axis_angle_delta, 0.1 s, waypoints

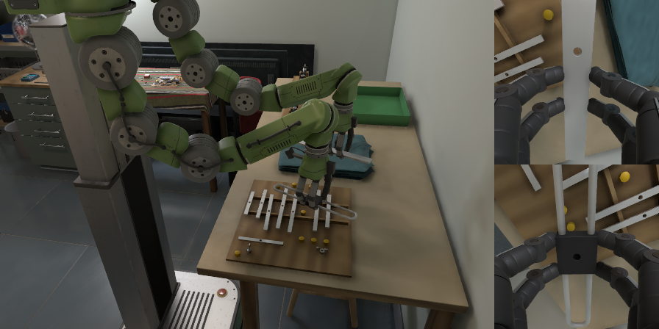R 512 -62 159, 0 0 -100, 42 91 0, 34, tips 18 -24 146, 18 25 146, -18 25 146, -18 -25 146. L 582 203 160, 0 0 -100, 42 91 1, 20, tips 18 18 146, 18 -18 146, -18 -18 146, -18 18 146. Base. Camera 521 -920 827, -18 82 -54, 98 19 -4

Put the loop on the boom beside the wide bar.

right position: 0.0 0.0 0.0; rotation: -0.53 0.34 0.78 0.6; gripper: 2.0; thumb: 0.0 2.4 -0.9; index: 0.0 -3.3 -1.4; middle: 0.0 -3.1 -1.3; ring: 0.0 3.0 -1.3
left position: 0.0 0.0 0.1; rotation: -0.74 0.47 -0.48 0.8; gripper: 0.5; thumb: 0.0 -2.1 -1.0; index: 0.0 3.1 -1.5; middle: 0.0 3.0 -1.5; ring: 0.0 -2.9 -1.4
base: 1.0 5.6 1.7
